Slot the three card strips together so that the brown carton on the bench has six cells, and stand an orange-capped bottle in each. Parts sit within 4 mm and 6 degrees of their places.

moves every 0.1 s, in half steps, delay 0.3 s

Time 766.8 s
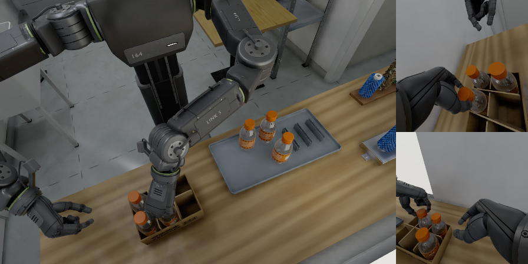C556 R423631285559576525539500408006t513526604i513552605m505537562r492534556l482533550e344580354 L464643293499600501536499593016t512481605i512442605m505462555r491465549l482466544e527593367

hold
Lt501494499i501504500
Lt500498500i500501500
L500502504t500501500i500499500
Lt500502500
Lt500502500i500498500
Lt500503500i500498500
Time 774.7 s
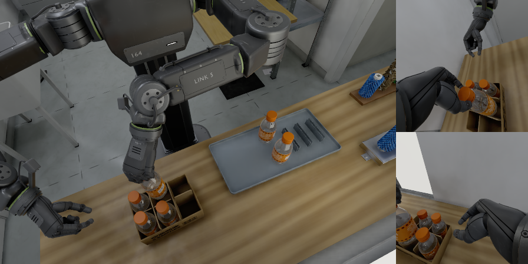C556 R422631285559576525539500408006t513526604i513552605m505537562r492534556l482533550e344580353 L457620307500600501540499592016t512481605i512442606m505462555r492465549l482466545e532578368

hold
hold
hold
L504502502498500502500
L506506502498500504500
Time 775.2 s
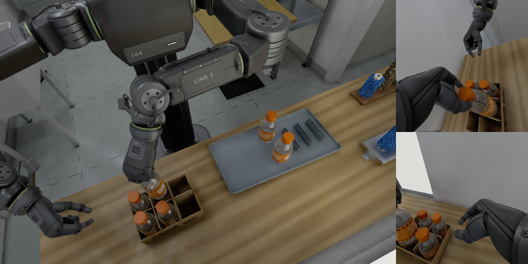C556 R422631285559576525539500408006t513526604i513552605m505537562r492534556l482533550e344580353 L457620307500600500540500591015t512481605i513442606m505464557r492465550l482466546e532578368

L506508502
L506510504
L504510504
L502512504
L500512504
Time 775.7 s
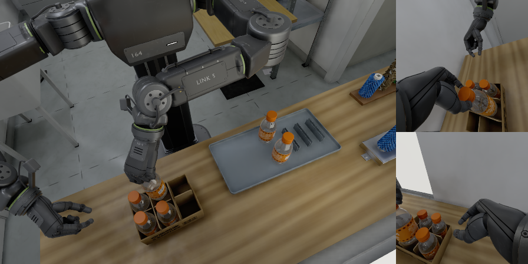C556 R422631285559576525539500408006t513526604i513552605m505537562r492534556l482533550e344580353 L458621306498600499540501591015t512481605i513442606m505464557r492465550l482466546e533579368

L500512504
L502510502
L502508502
hold
hold
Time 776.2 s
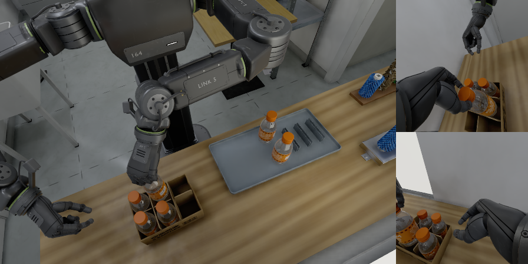C556 R422631285559576525539500408006t513526604i513552605m505537562r492534556l482533550e344580353 L458624307498600499540501591015t512481605i513442606m505464557r492465550l482466546e533581368

L500500504
hold
hold
hold
L502510504
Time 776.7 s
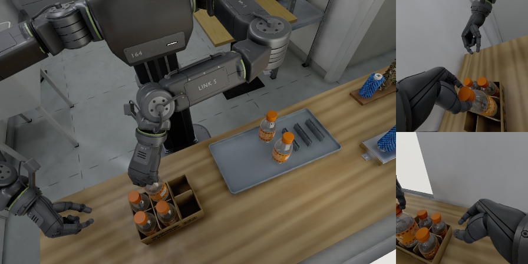C556 R423631285559576525539500408006t513526604i513552605m505537562r492534556l482533550e344580353 L458625306498600499540501591015t512481605i513442606m505464557r492465550l482466546e533582368

L502524502
L502546502
L502564502498500502500e500532502
L502572502
L502572504
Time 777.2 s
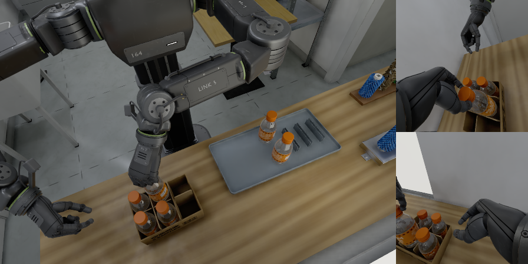C556 R422631285559576525539500408006t513526604i513552605m505537562r492534556l482533550e344580353 L458627306498600499540501591015t512481605i513442606m505464557r492465550l482466546e533583368

L502554504500500500500
L500538504
L500520504
L500512504
L502506504
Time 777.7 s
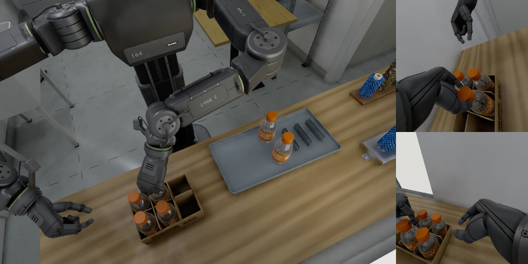C556 R423631285559576525539500408006t513526604i513552605m505537562r492534556l482533550e344580353 L458641306497600499540502591015t512481605i513442606m505464557r492465550l482466546e533590369

L502502502
hold
Lt500496499i500504499
Lt500499500i500501500
L502502502t500501500i500499500
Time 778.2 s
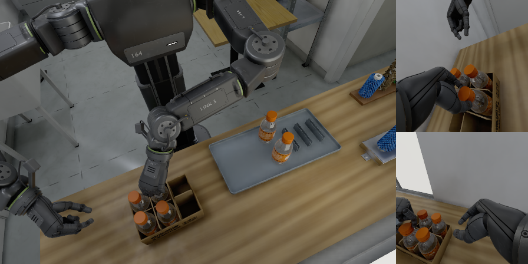C556 R422631285559576525539500408006t513526604i513552605m505537562r492534556l482533550e344580353 L458644306498600499540502591015t512481605i513442606m505464557r492465550l482466546e532592369

Lt500501500i500499500
Lt500502500i500498500
Lt500503500i500497500
Lt500505500i500493500m500500501r500500501l500500501
Lm500500503r500501502l500501502
Lm500500504r500502503l500501503
Lm500500504r500502503l500501503
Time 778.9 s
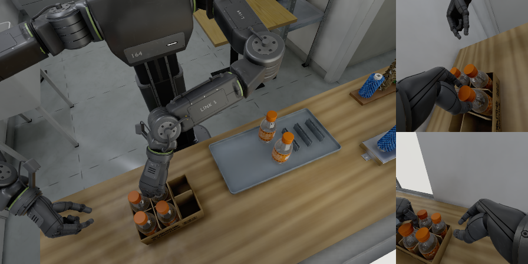C556 R423631285559576525539500408006t513526604i513552605m505537562r492534556l482533550e344580353 L458645306498600499540502591019t512483605i512439606m505464557r492465550l482466546e532592369

L502496504
L500486504r500500502
L502468504l500500501
L502438504
L510414506500498500500
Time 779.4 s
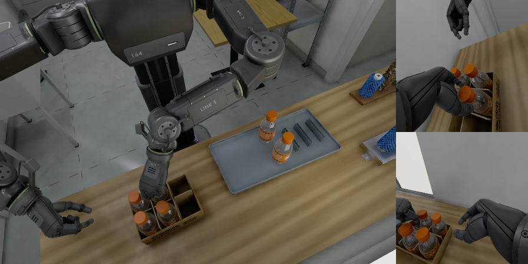C556 R422631285559576525539500408006t513526604i513552605m505537562r492534556l482533550e344580353 L458645306498600499540502591026t512487605i512434606m505464562r492467554l482467549e532592369

L540418517500492500500e534450511
L577436530500486500500
L609466542500480500500
L625484547502478500500
L631496549502476500500
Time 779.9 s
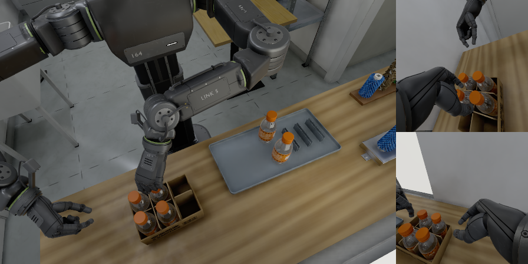C556 R422631285559576525539500408006t513526604i513552605m505537562r492534556l482533550e344580354 L460633307498600499539502592026t512488605i512433606m505464562r492467555l482467550e535586369

L631500549502476498500e588494574
L631500549502476498500e586490582
L631500549502476498500
L631500549502476498500
L633500549502476498500
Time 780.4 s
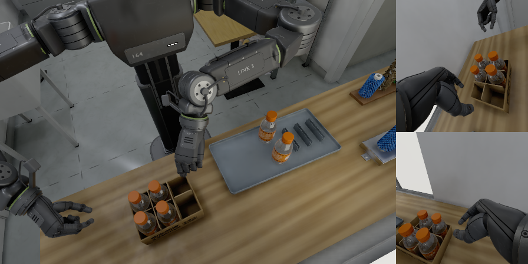C556 R423631285559576525539500408006t513526604i513552605m505537562r492534556l482533550e344580354 L485628316498600499524502597026t512488605i512433606m505464562r492467555l482467550e554583382

L633502549502476498500
L633502549502476500500e552496601
L631500549502476500500
L629498549502476498500
L629500549502476498500
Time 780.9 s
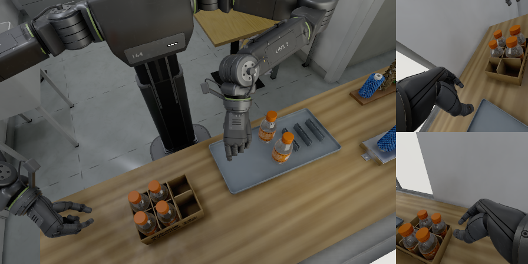C556 R423631285559576525539500408006t513526604i513552605m505537562r492534556l482533550e344581354 L510628325499600499508501600026t512488605i512433606m505464562r492467555l482467550e570582402

L627502549500476498500
L619510545500478498500
L603520540500480498500
L571530526
L538532515
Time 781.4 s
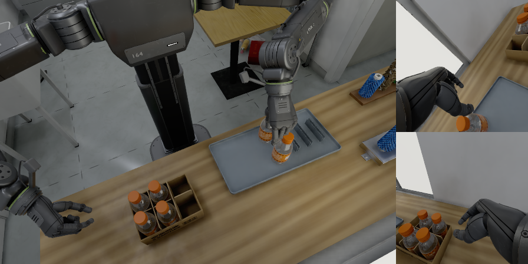C556 R423631285559576525539500408006t513526604i513552605m505537562r492534556l482533550e344581354 L538628335499600500491500600026t512488605i512433606m505464562r492467555l482467550e578582425

L512524506500498500500
hold
hold
hold
hold
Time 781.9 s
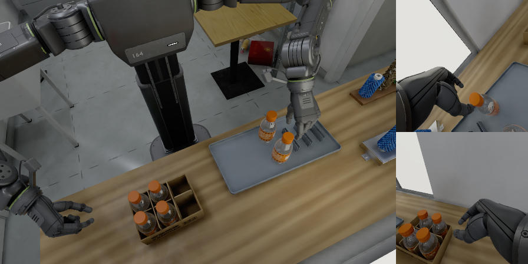C556 R423631285559577525539500408006t513526604i513552605m505537562r492534556l482533550e344581353 L555634341500600500480500598026t512488605i512433606m505464562r492467555l482467550e579584435

hold
L500508502
L500518502
L498536502e500504494
L498548502t500497500i500503500
L498546502t500495500i500506500
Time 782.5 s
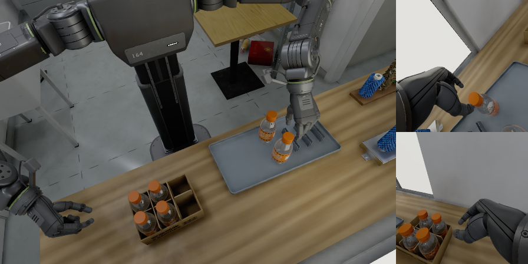C556 R423631285559576525539500408006t513526604i513552605m505537562r492534556l482533550e344581354 L555635341500600499480500598026t512488605i512433606m505464562r492467555l482467550e579584435

L500536502i500506500
L500520502t500495500i500507500
Lt500495500i500507500
Li500507500
Lt500498500i500504499
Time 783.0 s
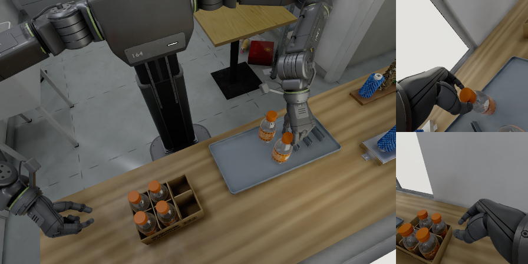C556 R423631285559577525539500408006t513526604i513552605m505537562r492534556l482533550e344580353 L555644341500600500480500598019t512483605i512439606m505464562r492467555l482467550e579586433

Lt501494499i501508498m500500499r500500499l501500499
Li501507498m500500497r500500497l501500498
Lt501491498i501508498
Lt501491498i501508498m500500497l500500498
L498488502m500500497r500500498l500500498
L498472502i501509498r500500498
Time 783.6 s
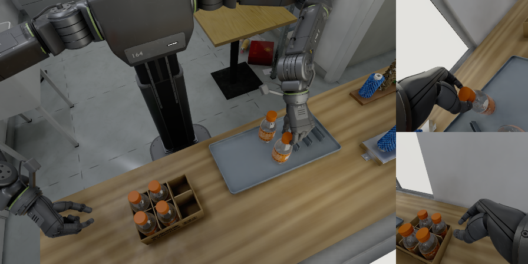C556 R423631285559576525539500408006t513526604i513552605m505537562r492534556l482533550e344580353 L555644341500600500480500598016t512482605i512443606m505464560r492467553l482467549e579586433

L494442500500502500500m500500498l500499498
L488416496m500499498r500499498
L468400485500506500500
L447400473502510500500
L421420460502516500500e488470428
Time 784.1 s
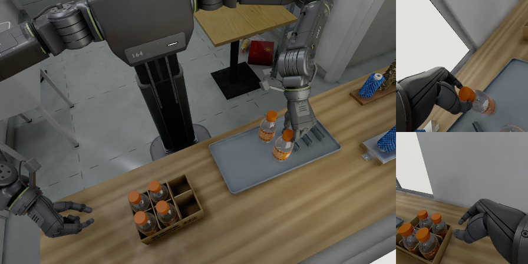C556 R423631285559576525539500408006t513526604i513552605m505537562r492534556l482533550e344580353 L555640341500600500480500598015t513481605i512443606m506464557r492467551l482467546e579585434

L405442450500518500500e484472414
L393468442500520500500
L387484441500520500500
L385494441500522500500
L385498441498522500500
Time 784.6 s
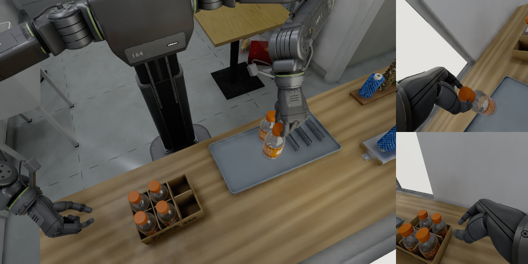C556 R423631285559577525539500408006t513526604i513552605m505537562r492534556l482533550e344580353 L540621333500600500489500599016t513481605i512443606m506463555r492466550l482466545e578579424

L385500441498522500500
L385500441498522502500e442496403
L385500441498522502500
L385498441498522502500
L385498441498522500500
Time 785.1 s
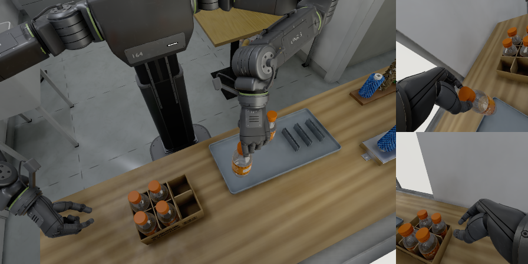C556 R423631285559577525539500408006t513526604i513552605m505537562r492534556l482533550e344580354 L516620319501600501505499600016t513481605i512443606m506463555r492466550l482466545e569578401

L387498443498522500500t499492498r499499499l500499499
L393498444498520500500e416502428
L405498450498518502500e421498440
L427498462498514502500
L451500475
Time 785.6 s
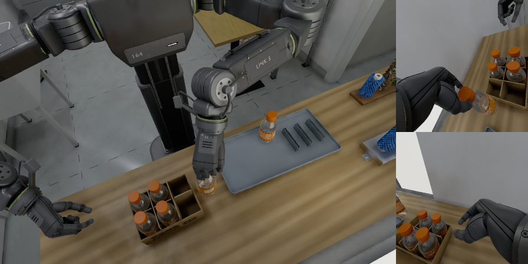C556 R422631285559576525539500408006t513526604i513552605m505537562r492534556l482533550e344580354 L491620306500600501522499598016t512481604i512443606m506463555r492465549l482466545e554578382

L476498489498504500500
L492498498498502500500
Lt501491499
hold
hold
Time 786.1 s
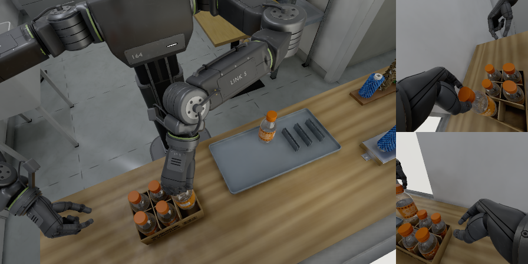C556 R422631285559576525539500408006t513526604i513552605m505537562r492534556l482533550e344581354 L478620299500600500529500596016t511482604i512444606m506463555r491465549l482465544e541578372

hold
hold
hold
hold
hold
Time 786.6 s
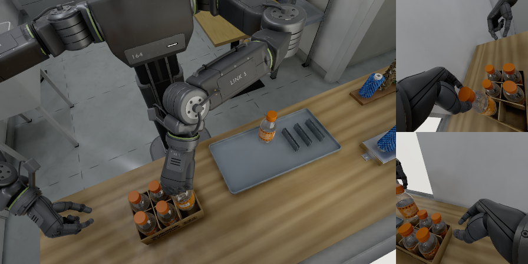C556 R423631285559576525539500408006t513526604i513552605m505537562r492534556l482533550e344581354 L478620299500600500530500595016t511481605i512444606m506463555r491465549l482465544e541578372

hold
hold
L502502502500500502500
L504504502
L506508502500500504500
L504510502t502491498
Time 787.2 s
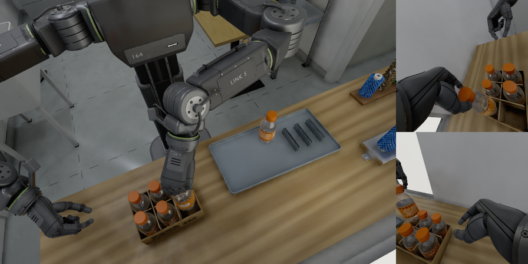C556 R423631285559576525539500408006t513526604i513552605m505537562r492534556l482533550e344581354 L478620299500600500530500595016t511481605i512444606m506463555r491465549l482465544e541578372

L504512502
L502512502
L502512504
L500512504
L500512504
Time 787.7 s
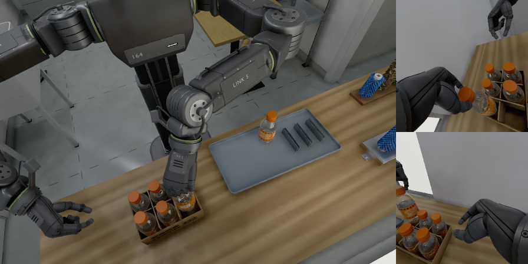C556 R423631285559576525539500408006t513526604i513552605m505537562r492534556l482533550e344581354 L478622298498600500530500595015t512481605i512443606m506463555r491465549l482465544e542579373

L500510504
hold
hold
L502500502
hold
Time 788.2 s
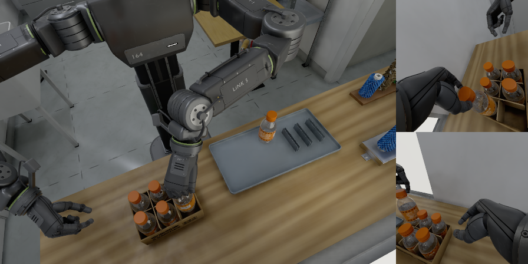C556 R422631285559576525539500408006t513526604i513552605m505537562r492534556l482533550e344581354 L478625298498600500530500595015t513481604i512443606m506463555r491465549l482465544e542581373

hold
hold
L502510504
L500524504
L502546504
L500562504
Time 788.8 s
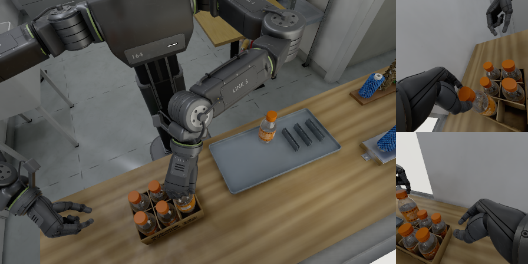C556 R423631285559576525539500408006t513526604i513552605m505537562r492534556l482533550e344581354 L478626298498600500530500595015t513481604i512443606m506463555r491465549l482465544e542581373

L502572504
L500572504e494534500
L502556504
L500538504
L502522504
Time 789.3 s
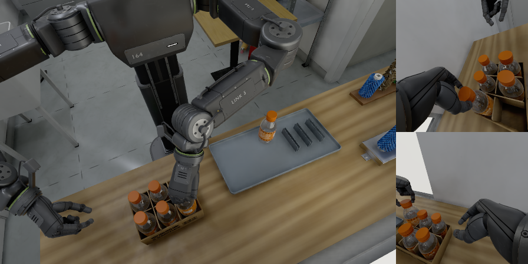C556 R423631285559576525539500408006t513526604i513552605m505537562r492534556l482533550e344581354 L478635298498600500530500595015t513481604i512443606m506463555r491465549l482465544e541587373

L502512502t500492498
L502506502
hold
hold
Lt500494499i501506499
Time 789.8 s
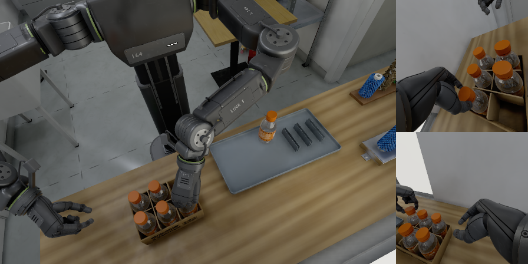C556 R422631285559576525539500408006t513526604i513552605m505537562r492534556l482533550e344580354 L478644298498600500530500595016t513481604i512444606m506463555r491465549l482465544e541591373

Lt500498500i500502500
L502502504t500501500i500499500
Lt500501500i500499500
Lt500502500i500498500
L500500502t500502500i500497500
Lt500505500i500493500m500500501r500500501l500500501
Lt500505500i500492499m500501504r500502502
Lt500502500i500495499m500500505r501502503l501502503
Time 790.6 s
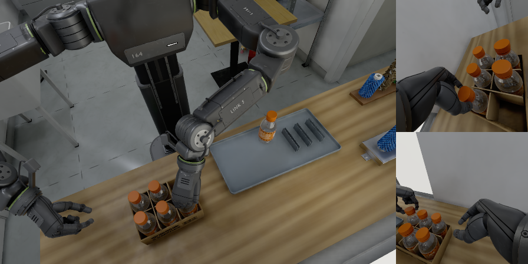C556 R423631285559576525539500408006t513526604i513552605m505537562r492534556l482533550e344580354 L478645299498600500530500595018t512483604i512442606m506463555r491465549l482465544e541591373

Lm500500505r501502503l501502503
L502496504r500500502l500500502
L502484504m500500502r500500502l500500502
L502466504
L502436504r500500502l501501502
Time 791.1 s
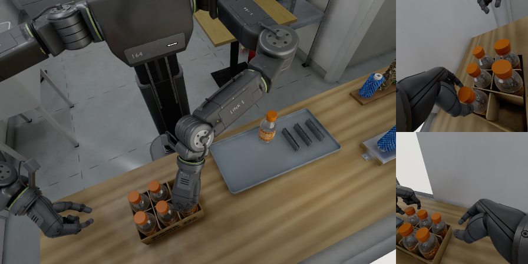C556 R422631285559576525539500408006t513526604i513552605m505537562r492534556l482533550e344580354 L478645298498600500530500595026t512488604i512434605m506463560r492467552l482467547e541591373

L508412510500498500500l500500501
L533416533500492500500l500500501
L563436561500486500500r500499501e565464543
L588466584500482500500e585476564
L602484594500478500500e592480578
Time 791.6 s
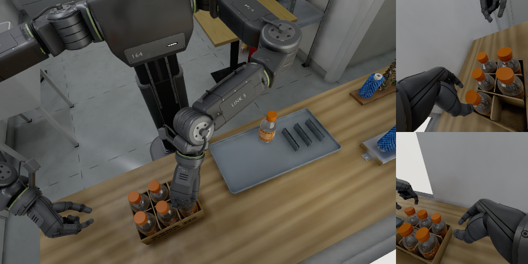C556 R423631285559576525539500408006t513526604i513552605m505537562r492534556l482533550e344580354 L479636299498600500529501596026t512487604i512434605m506463562r492467554l482467550e542587373

L604496598502478500500
L604500598502478498500
L602502598502478498500
L604502600502476498500
L604502600502476500500
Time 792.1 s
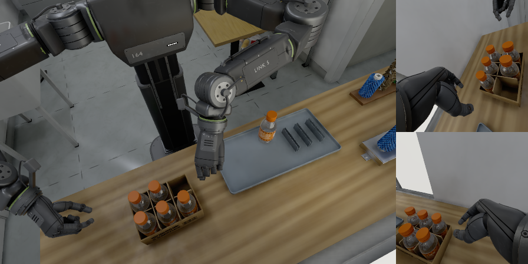C556 R423631285559576525539500408006t513526604i513552605m505537562r492534556l482533550e344580354 L493628312498600499518501598026t512487604i512434605m506463562r492466555l482467550e559581387

L606500600502476500500
L606500600502476498500e547494627
L604500600502478498500
L602502600502478498500
L602504598502478500500
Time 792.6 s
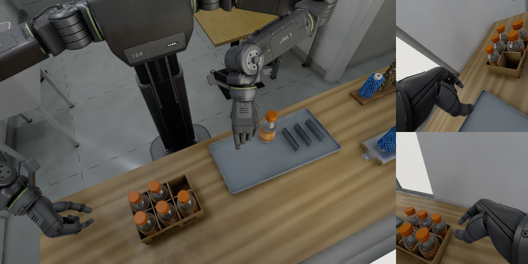C556 R423631285559576525539500408006t513526604i513552605m505537562r492534556l482533550e344580354 L517628335499600499500501600026t512487604i512434605m506463562r492466555l482467550e574582411

L596512592502478500500
L586520580502480500500
L559530557
L533534531502494498500
L510526512
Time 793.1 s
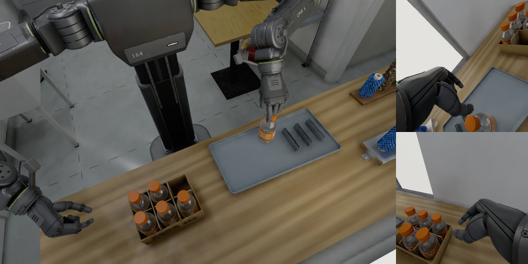C556 R423631285559576525539500408006t513526604i513552605m505537562r492534556l482533550e344580353 L539629355499600499483501599026t512487604i512434605m506463562r492466555l482467550e579582441

hold
hold
hold
hold
L500508504
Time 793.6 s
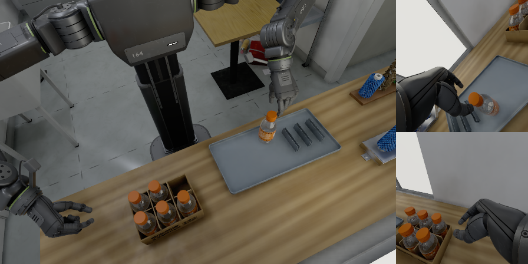C556 R423631285559576525539500408006t513526604i513552605m505537562r492534556l482533550e344580353 L547634362500600500478500598026t512487604i512434605m506463562r492466555l482467550e578583452

L500518502
L500536502
L498548502t500497500i500503500
L498546502t500495500i500505500
L498536504
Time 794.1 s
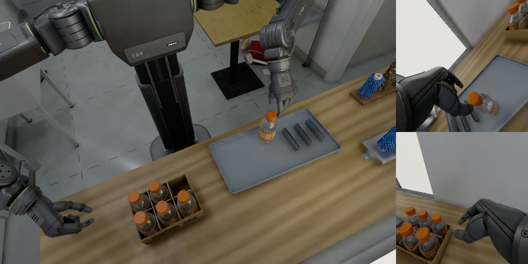C556 R423631285559577525539500408006t513526604i513552605m505537562r492534556l482533550e344580353 L547635362500600500478500597026t512487604i512434605m506463562r492466555l482467550e578583452

L500520502t500496500i500504500
L500508502t500496500i500504500
Li500504500
Lt500499500i500504500
Lt501497500i501502500
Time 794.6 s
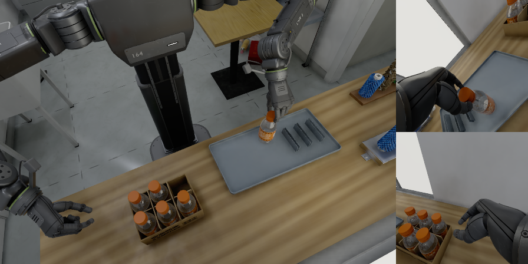C556 R423631285559577525539500408006t513526604i513552605m505537562r492534556l482533550e344580353 L547644362500600500478500598019t512483604i512439605m506463562r492466555l482467550e578585450

Lt501493499i501505499m500500498r500500498l500500498
Lm500500497l501500498
L500498502t500492499i500507499r500500497
L500488502i501507499m500500497l501500498
L500470502r500500498
L494442498m500500497r500500498l500500498
L486416494500502500500
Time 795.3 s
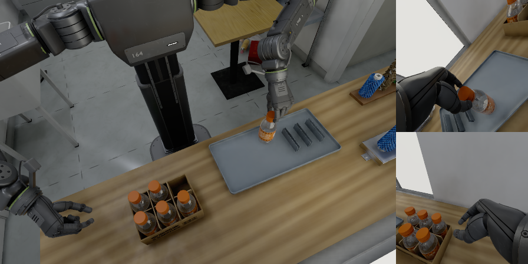C556 R423631285559576525539500408006t513526604i513552605m505537562r492534556l482533550e344580353 L547644362500600500478500598015t513480605i513441605m506463559r492466553l482467548e578585450

L468400481500506500500
Re502502498 L447400467500512500500m500500499r500499498l500499499e507474440
L423418452500518500500e504474406
L405444440500522500500e499476382
L395470434500524500500e489484366
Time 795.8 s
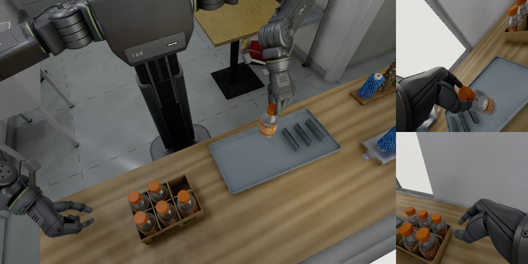C556 R423631285559577525539500408006t513526604i513552605m505537562r492534556l482533550e344580353 L545632361500600500479500598015t512480605i513441605m506463556r492466551l482467546e578583449

L388486430500524500500e481488362
L388496430500524502500e471490367
Re500496496 L386500433500524502500
L388500432498524502500
L386498431498524500500
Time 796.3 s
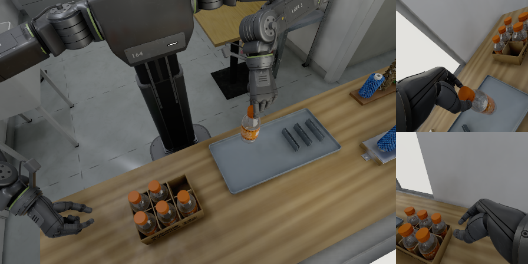C556 R423631285559577525539500408006t513526604i513552605m505537562r492534556l482533550e344581354 L525620348501600500494500600015t512480605i513441605m506463555r492465549l482466545e578578425

L388500430498526500500t501494498r499499499l500500499
L388500430498526500500
L388500430498526502500
L388500430498524502500
L395500434498522502500e420500422
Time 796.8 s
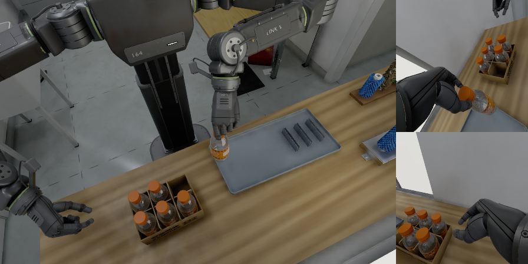C556 R423631285559577525539500408006t513526604i513552605m505537562r492534556l482533550e344581354 L501620333501600501512499599015t512480605i513441605m506463555r492465549l482466545e567576398

L407498440498520502500
L429498454498516502500
L453498469498512502500
L478500484
hold
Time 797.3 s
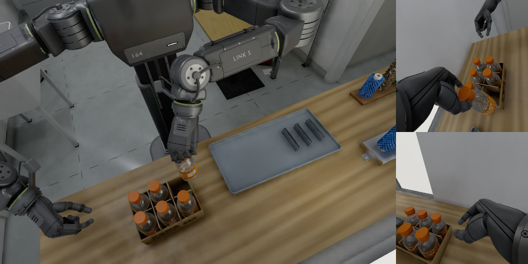C556 R422631285559576525539500408006t513526604i513552605m505537562r492534556l482533550e344581354 L478620317500600501529499596015t513480604i513441605m506463555r491465548l482466544e550577379

L500498502
L502498504498500500500
hold
hold
hold
